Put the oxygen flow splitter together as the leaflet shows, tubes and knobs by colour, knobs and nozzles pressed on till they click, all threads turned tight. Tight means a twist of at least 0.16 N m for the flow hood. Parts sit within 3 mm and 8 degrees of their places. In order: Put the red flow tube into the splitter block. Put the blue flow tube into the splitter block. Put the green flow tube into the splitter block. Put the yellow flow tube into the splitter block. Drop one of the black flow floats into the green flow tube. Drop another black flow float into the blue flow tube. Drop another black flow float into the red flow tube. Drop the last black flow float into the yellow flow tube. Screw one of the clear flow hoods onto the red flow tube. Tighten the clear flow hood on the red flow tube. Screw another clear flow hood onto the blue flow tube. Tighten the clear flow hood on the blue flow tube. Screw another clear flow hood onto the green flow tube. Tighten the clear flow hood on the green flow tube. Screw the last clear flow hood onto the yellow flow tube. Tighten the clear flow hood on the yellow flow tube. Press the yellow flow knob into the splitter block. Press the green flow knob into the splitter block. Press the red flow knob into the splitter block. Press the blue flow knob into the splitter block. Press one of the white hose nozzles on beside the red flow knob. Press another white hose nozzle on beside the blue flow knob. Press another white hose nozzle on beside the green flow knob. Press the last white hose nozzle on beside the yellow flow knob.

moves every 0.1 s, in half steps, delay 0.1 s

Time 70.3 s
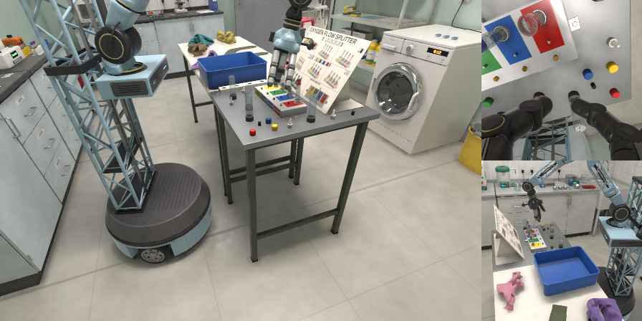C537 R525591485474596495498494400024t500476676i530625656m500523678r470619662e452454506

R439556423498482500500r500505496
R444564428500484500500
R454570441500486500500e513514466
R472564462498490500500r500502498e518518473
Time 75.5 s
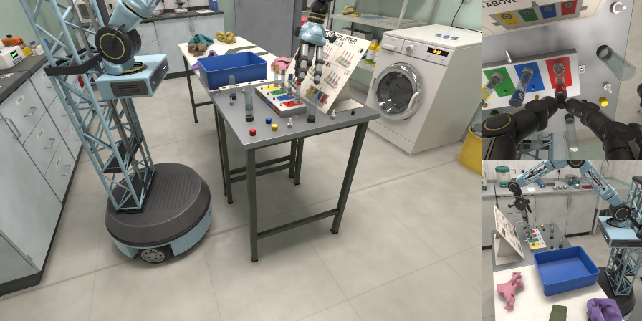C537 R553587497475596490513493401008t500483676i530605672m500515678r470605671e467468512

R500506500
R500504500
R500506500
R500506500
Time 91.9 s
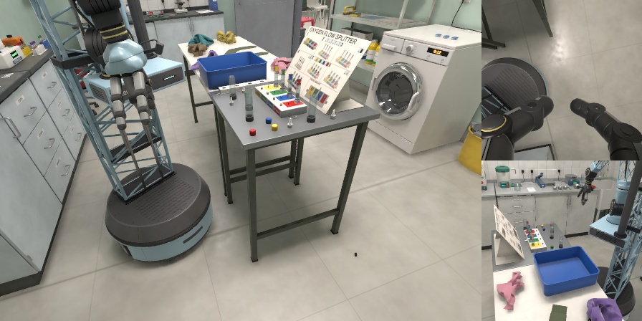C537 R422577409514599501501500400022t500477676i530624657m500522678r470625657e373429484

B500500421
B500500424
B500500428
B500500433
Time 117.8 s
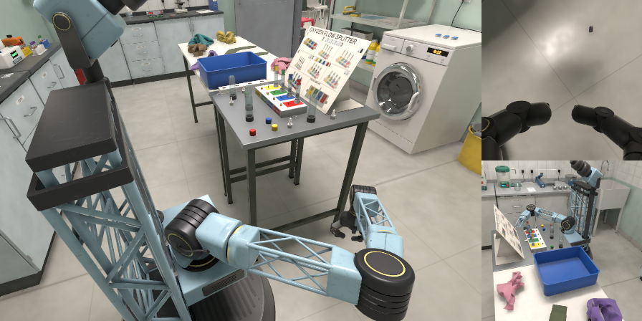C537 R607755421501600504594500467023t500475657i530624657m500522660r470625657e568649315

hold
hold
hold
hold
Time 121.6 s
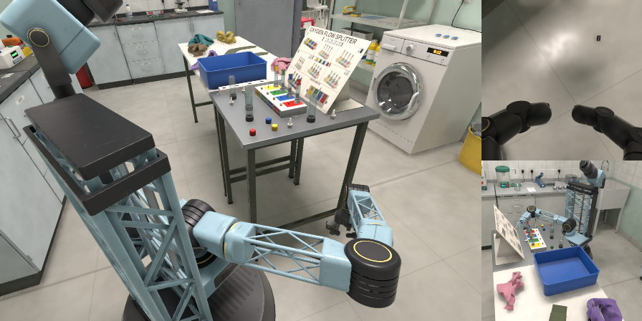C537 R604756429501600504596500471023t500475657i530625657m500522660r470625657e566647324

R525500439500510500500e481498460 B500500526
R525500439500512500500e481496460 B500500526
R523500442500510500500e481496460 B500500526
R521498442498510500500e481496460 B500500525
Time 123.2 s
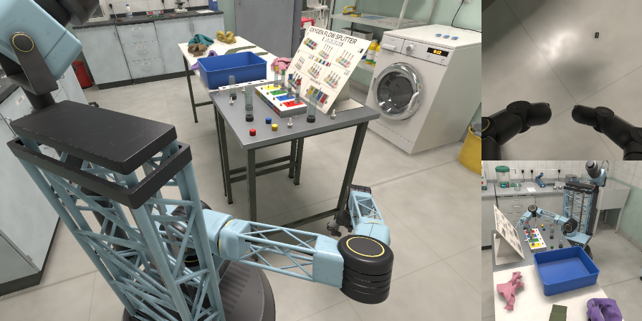C537 R605756426500600504595501470023t500475657i530625657m500522660r470625657e562645324

R514500463500506500500e488500474 B500500513
R513500466500506500500e491498481 B500500512
R511500468500506500500e491498481 B500500510
R510498472500506498500e491498481 B500500509
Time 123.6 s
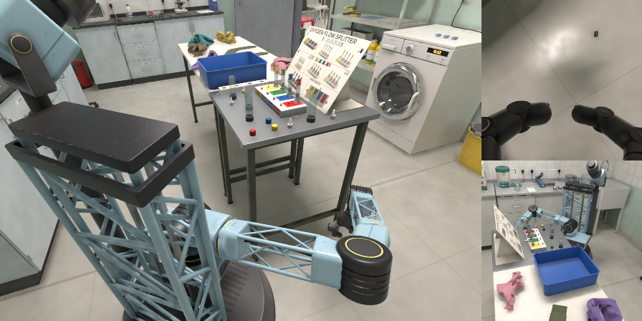C537 R605756425500600504595501469023t500475657i530625657m500522660r470625657e561645324

R508500476 B500500508
R507500481500504500500 B500500507
R509500480 B500500505
R507498483500504500500 B500500504
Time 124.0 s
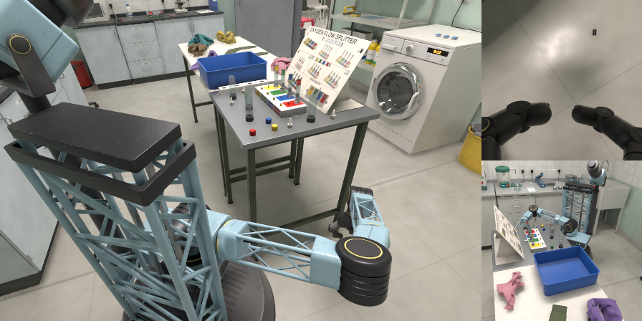C537 R606756423501600504595501468023t500475657i530625657m500522660r470625657e560644323

R504498487
R503500491
R503500491
R503500491500502500500
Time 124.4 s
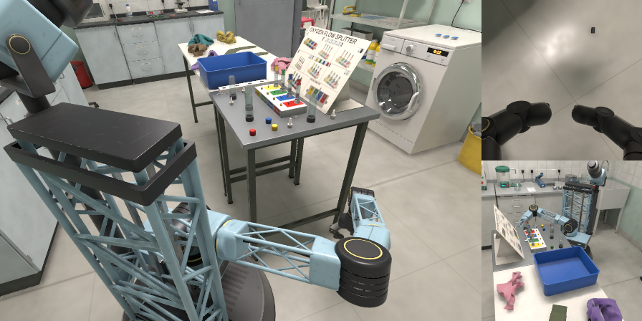C537 R607756422501600504595500467023t500475657i530625657m500522660r470625657e559644322

hold
hold
hold
R507510507
R516522514
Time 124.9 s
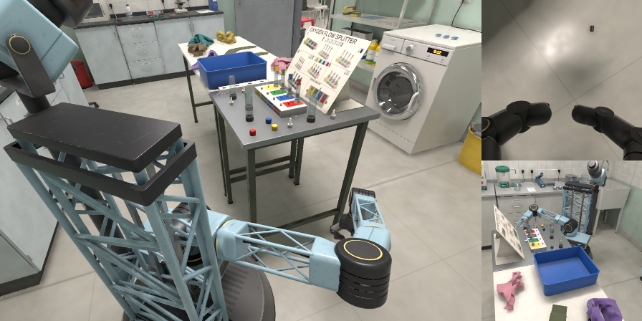C537 R607756422501600504594500467023t500475657i530625657m500522660r470625657e559644322

R529544528498500500500e522534539
R541560538496500501500e529550554
R550576547e533560570
R554578548496500501500e533566578
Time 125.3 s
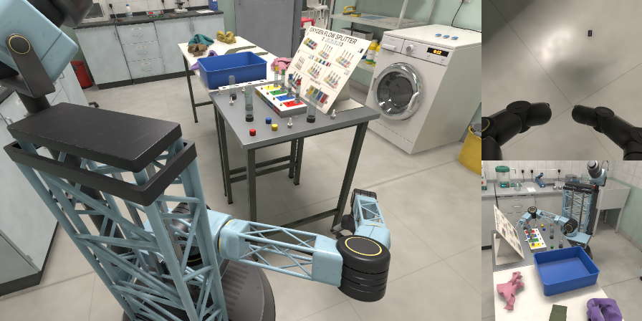C537 R613766427500600502594501467023t500475657i530625657m500522660r470625657e565653333

R555580550e529564582
R555584550496500499500e525566581
R555584550e520572584
R555582550498500498500e514570585
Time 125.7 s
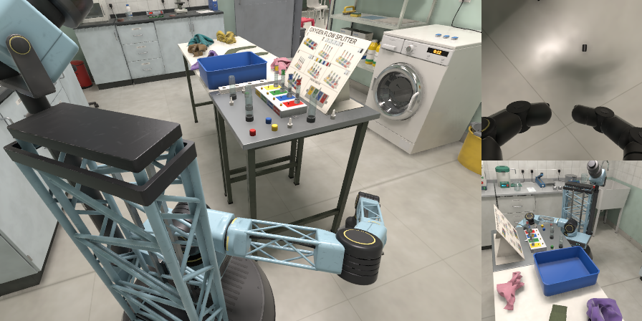C537 R624782437498600500594501467023t500475657i530625657m500522660r470625657e570667350

R552586548498500498500e508568588
R550588545496500499500e503574593
R545588539e498574589
R538586534497500496500e493570582
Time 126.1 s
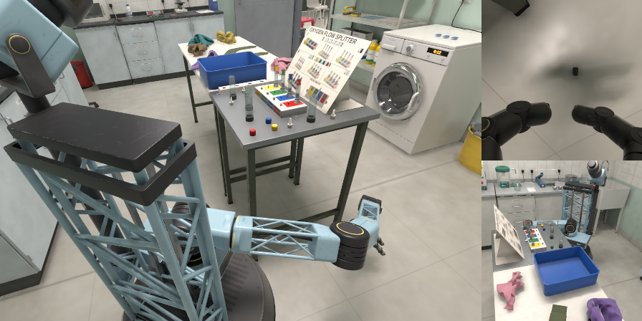C537 R635800447497600498594502467023t500475657i530625657m500522660r470625657e571683369

R526570524e492554562
R514552514e492538538
R507526505
R502514502
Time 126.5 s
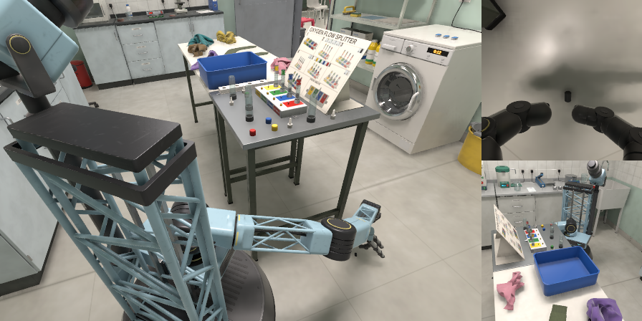C537 R639813451498600497594501466023t500475657i530625657m500522660r470625657e569692378

hold
hold
hold
R503504491500496500500
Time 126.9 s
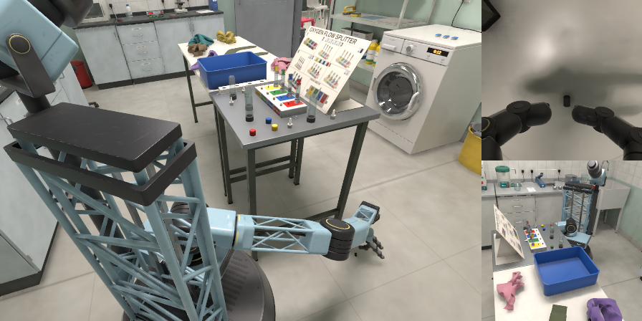C537 R640814451499600497594500466023t500475657i530625657m500522660r470625657e569692378

R504512485500494500500
R503520481500494500500
R503526483500494500500
R504530485
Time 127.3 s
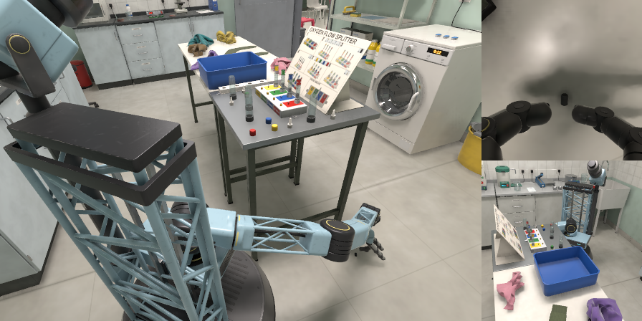C537 R640817448499600497595500470023t500475657i530625657m500522660r470625657e569694378

R501532492500496500500
R499530496
R500528498e493524509
R500524500e493524509
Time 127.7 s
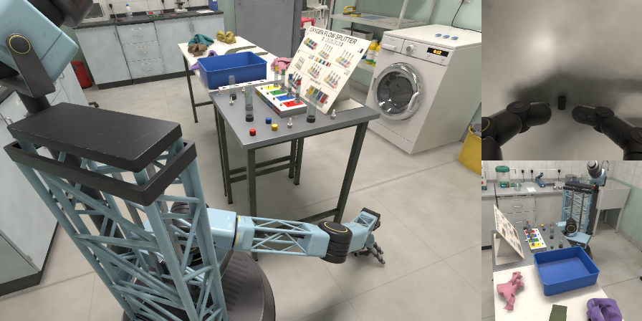C537 R640823447498600497596501472023t500475657i530625657m500522660r470625657e568698379

R500520500
hold
hold
hold
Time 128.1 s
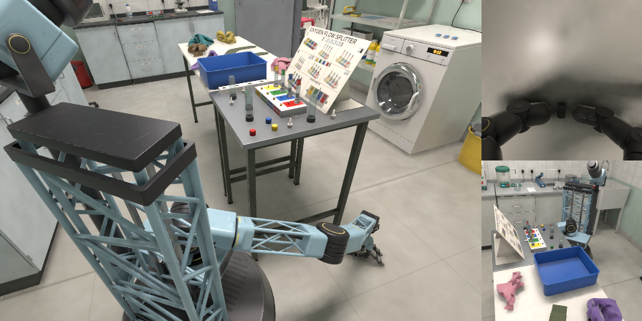C537 R640826447499600497596500472023t500475657i530625657m500522660r470625657e567700380

hold
R501496504
R501496506
R501496508
R501500506
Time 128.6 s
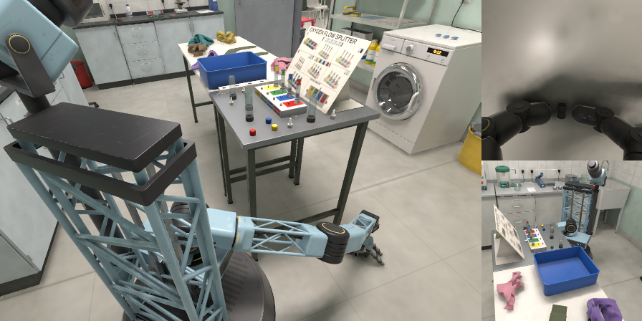C537 R641826447499600497596500472023t500475657i530625657m500522660r470625657e567700381

R501502504
R500506500
hold
R500504500
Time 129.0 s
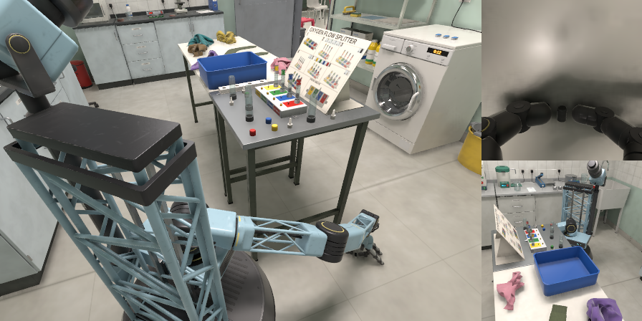C537 R641826448499600497596500472023t500475657i530625657m500522660r470625657e567701382

R500504500
R500500500
Rt500500501
Rm500501501
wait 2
Rm500501501
Rm500500501
Rt500504500m500496500
Rt500505500m500495500
hold
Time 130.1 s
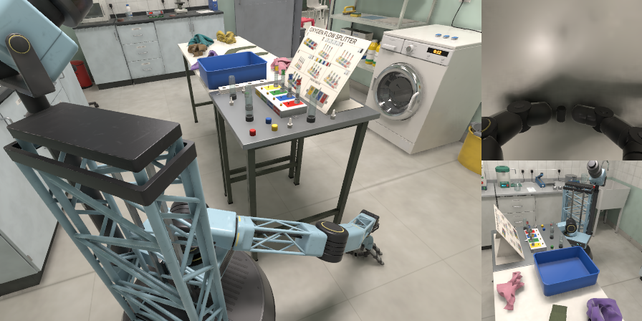C537 R641826448499600497596500472017t500479658i530625657m500519660r470625657e567701382

Rt500504500m500495500
Rt500503500m500495500
R500502500t500503500m500495500
R500502500t500504500m500495500
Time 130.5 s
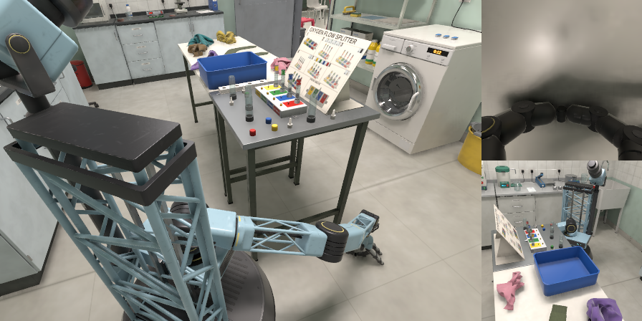C537 R641826448499600497596500472010t500481658i530625657m500514660r470625657e567701382

Rt500504500m500495500
Rt500500499m500499499r500499501
R500502500t500501498i500495504m500496497r500495504
Ri500493506r500493506
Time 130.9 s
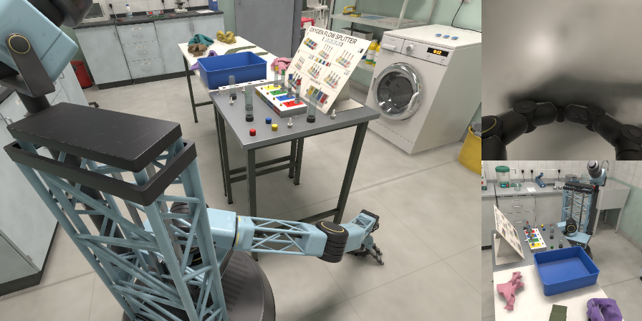C537 R641826448499600497596500472007t500482658i530624658m500513660r470624658e567701382

Rt500503499i500493506m500495498r500493506
Ri500492506r500492506
Ri500492506r500492506
R498502500
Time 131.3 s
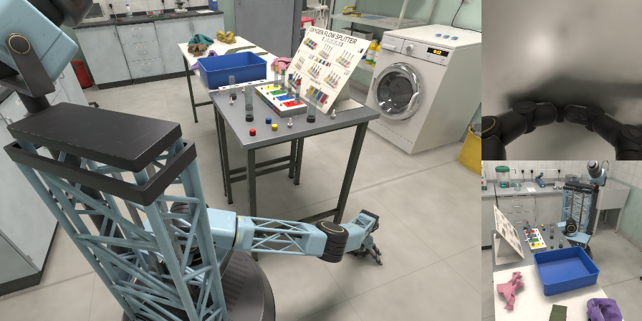C537 R641826448500600497596499472006t500482658i530619662m500512660r470616664e567700382

Ri500492506m500495498r500492506
hold
hold
Ri500492506r500492505
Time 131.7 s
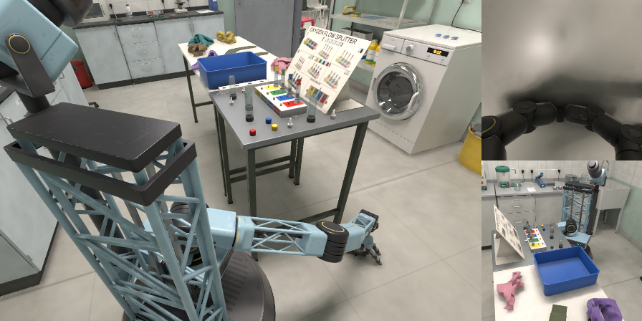C537 R641826448500600496596499472006t500482658i530617663m500512660r470615665e567700382

R500500500500500500500
R498498500500500502500
R494496501501500506500i500492505r500492505
R494490501i500492505r500492505
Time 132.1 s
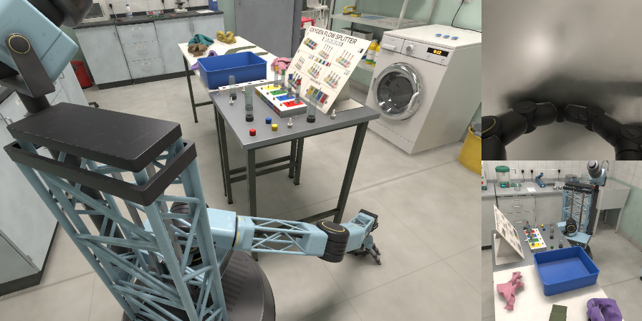C537 R641825448501600496596498472006t500482658i530614666m500512660r470611668e567699381

R496486501
R500482498i500492505r500493504
R502480498i500492505r500495503
R502478500
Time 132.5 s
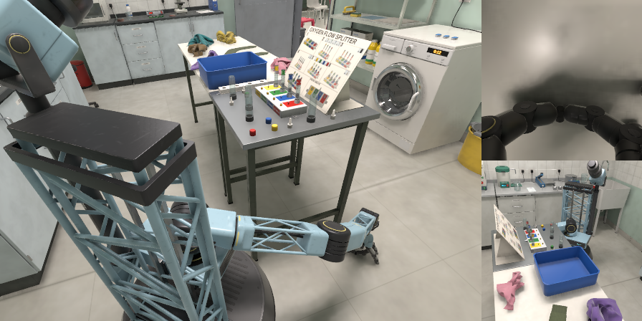C537 R641822448499600497596500472006t500482658i530605671m500512660r470603673e568697380

R500482500
hold
hold
hold
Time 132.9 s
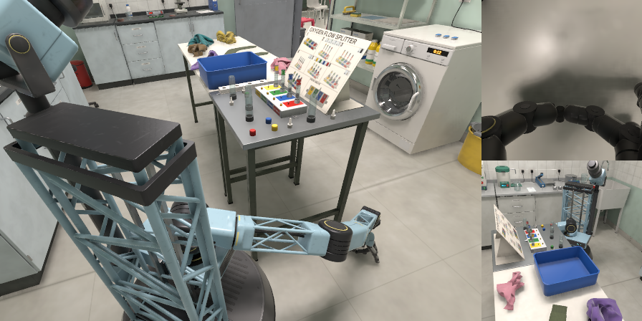C537 R641820448499600497596500472006t500482658i530601674m500512660r470601674e568695379

hold
R500494500
R500488500e500492498
R500480500e498484498
R500476500e498476500
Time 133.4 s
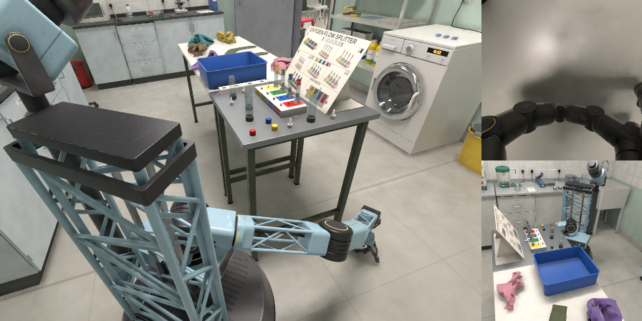C537 R641818448499600497596500472006t500482658i530601674m500512660r470601674e568694379

R500470500e500470502
R500462502e500464500
R500454500e502456498
R500448500e501452496
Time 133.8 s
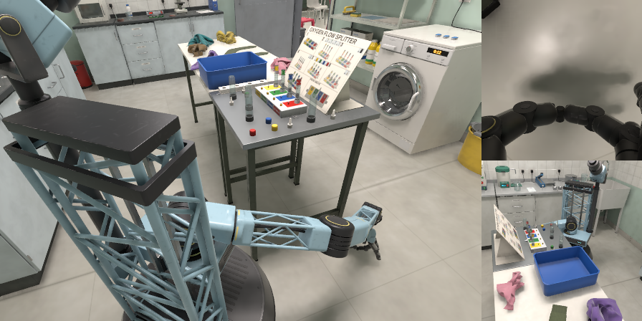C537 R641809448499600497596500472006t500482658i530601674m500512660r470601674e568686379

R500448500e502450498
R500452500e500452500
R500456500e500456502
R500456500e500458500
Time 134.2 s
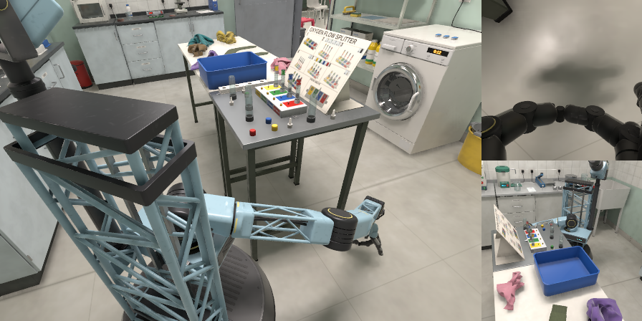C537 R641800448499600497596500472006t500482658i530601674m500512660r470601674e569677379

R500456500e500458500
R500456500e500456500
R500458500e500458502
R500458500e500458500
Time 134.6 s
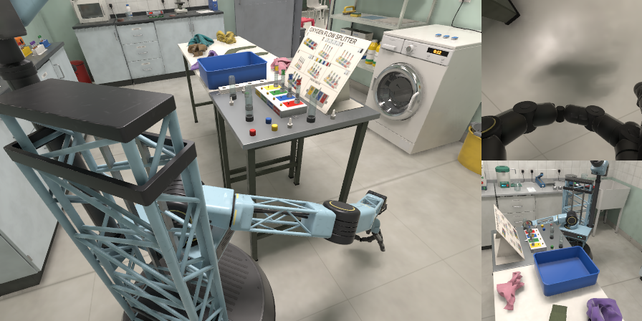C537 R641791448499600497596500472006t500482658i530601674m500512660r470601674e569668379

R500458500e500458500
R500458500e500458500
R500460500e500460500
R500462500e500464500
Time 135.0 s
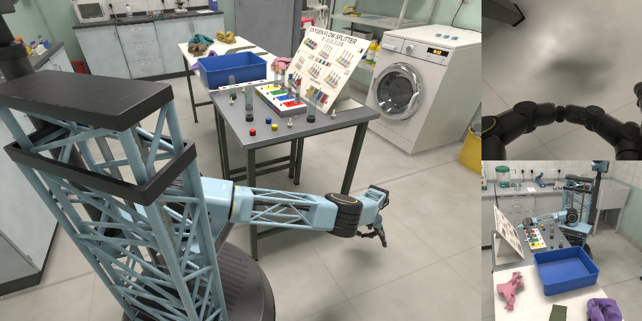C537 R641782448499600497596500472006t500482658i530601674m500512660r470601674e569659378

R500464500e498466500
R500460500e498460500
R500456500e500456500
R500456500e500456500
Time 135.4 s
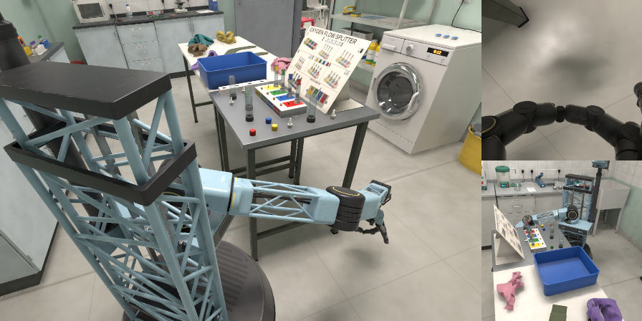C537 R641775448499600497596500472006t500482658i530601674m500512660r470601674e569651379

R500458500e500458500
R500458500e500458500
R500456500e500458500
R500456500e500456500
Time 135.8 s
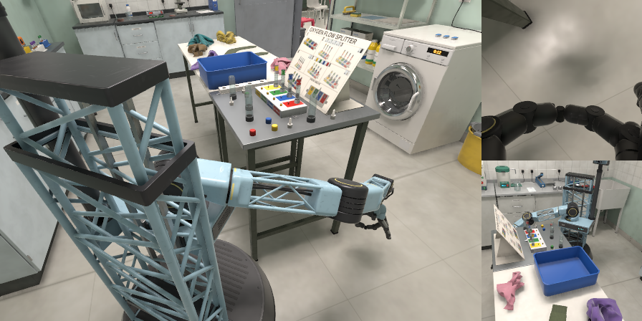C537 R641765448499600497596500472006t500482658i530601674m500512660r470601674e569643378

R500458500e500458500
R500462500e500462502
R500462500e498462500
R500460500e498460500
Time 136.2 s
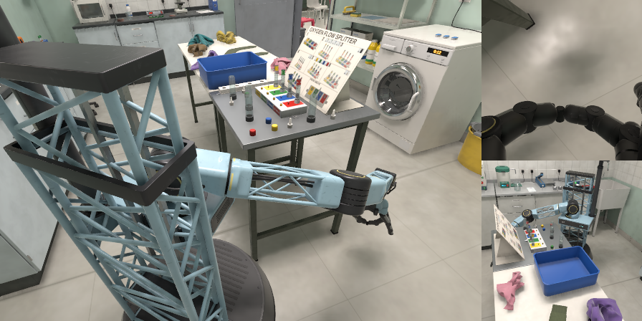C537 R641758448499600497596500472006t500482658i530601674m500512660r470601674e569635379

R500456500e500456500
R500456500e500456500
R500456500e500456500
R500454500e500456500
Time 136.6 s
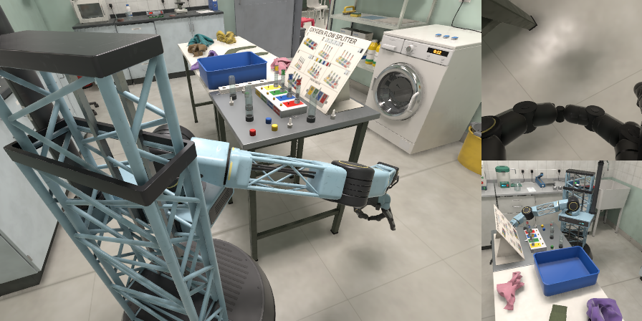C537 R641749448499600497596500472006t500482658i530601674m500512660r470601674e569626379

R500454500e500454500
R500456500e500456500
R500458500e500458500
R500458500e500460500
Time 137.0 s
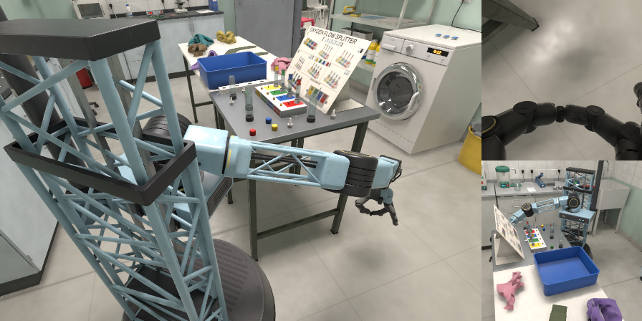C537 R641740448499600497596500472006t500482658i530601674m500512660r470601674e569617379

R500460500e500460500
R498462500e500462500
R498462500e500462500
R500460500e500460500
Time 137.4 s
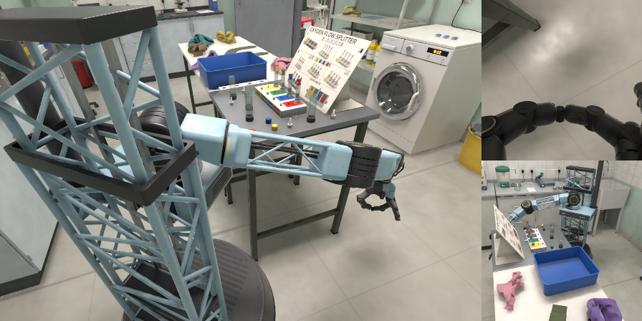C537 R641733448499600497596500472006t500482658i530601674m500512660r470601674e569609378

R500462500e500462500
R500464500e498464500
R500464500e498464502
R500464500e498464502
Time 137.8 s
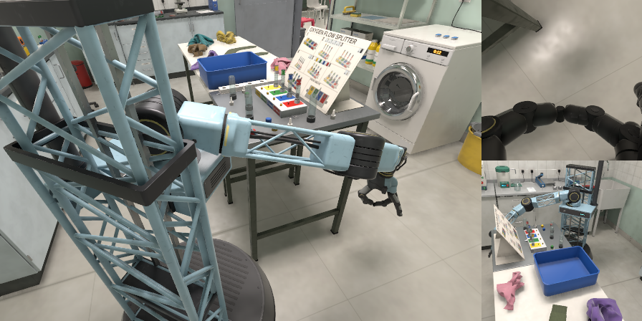C537 R641724448499600497596500472006t500482658i530601674m500512660r470601674e569601379

R500470500e497468505
R500476500e498476502
R500484500e500484502
hold
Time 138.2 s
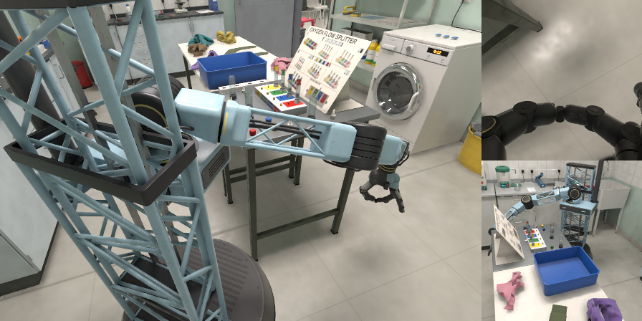C537 R641720448498600497596500472006t500482658i530601674m500512660r470601674e568596379

hold
hold
R500496500
R500484500e500486500
R500468500e500470500
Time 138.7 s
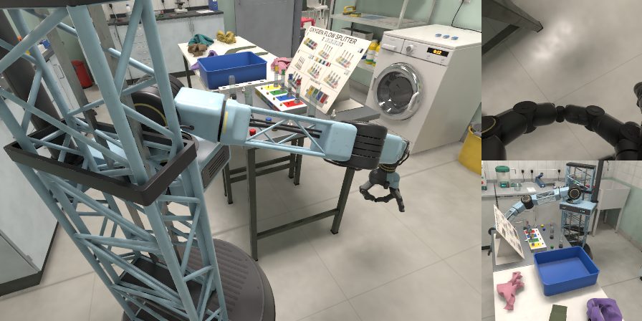C537 R641720448499600497596500472006t500482658i530601674m500512660r470601674e568595379

R500454500e500454500
R500450500e500452500
R500452500e500454500
R500464500e498464502
